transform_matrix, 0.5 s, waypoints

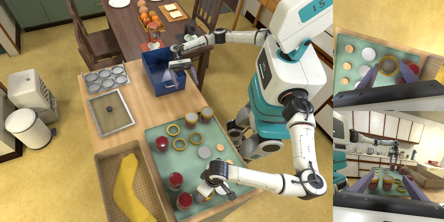R 504 -11 183, -30 95 -8, 95 31 0, 104. L 398 533 107, 0 0 -100, 64 77 0, 73. Base. Camera 553 795 1068, 4 -57 -82, -100 -8 0
right matrix: -0.022 0.952 -0.304 0.504 0.079 0.305 0.949 -0.011 0.997 -0.003 -0.082 0.183; gripper: 0.104
left matrix: -0.768 0.640 0.001 0.398 0.640 0.768 -0.001 0.533 -0.002 0.000 -1.000 0.107; gripper: 0.073
base: 0.000 0.000 0.000

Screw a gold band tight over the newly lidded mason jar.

left matrix: -0.025 1.000 0.000 0.399 1.000 0.025 0.002 0.534 0.002 0.000 -1.000 0.098; gripper: 0.066
